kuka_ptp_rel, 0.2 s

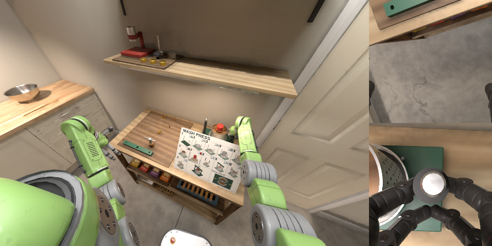R joints -1 41 19 30 155 75 -103, 774 -206 974, 45 -6 -89, -12 -99 1, 12, tips 18 -13 146, 18 15 146, -18 5 145, -18 -6 145. L joints 50 -5 63 65 136 140 139, 421 540 1076, 27 6 -96, -49 -85 -19, 126, tips 18 74 147, 18 -74 147, -18 -74 147, -18 74 147. Torso joints 828. Base. Head 13 44. Camera 115 20 1679, 70 16 -70, 22 -97 0

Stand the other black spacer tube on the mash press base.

R: PTP_REL {A1 0.07, A2 1.40, A3 -2.09, A4 -1.23, A5 0.88, A6 -1.92, A7 0.68}
R: GRIP(0.0)
R: SET_thumb({thumb_x 0.0, thumb_y 1.1, thumb_z -1.0})
R: SET_index({index_x 0.0, index_y -1.2, index_z -1.1})
R: SET_middle({middle_x 0.0, middle_y -2.1, middle_z -1.0})
R: SET_ring({ring_x 0.0, ring_y 2.1, ring_z -1.0})
L: PTP_REL {A1 0.04, A2 -0.09, A3 0.07, A4 0.06, A5 -0.01, A6 0.05, A7 -0.06}
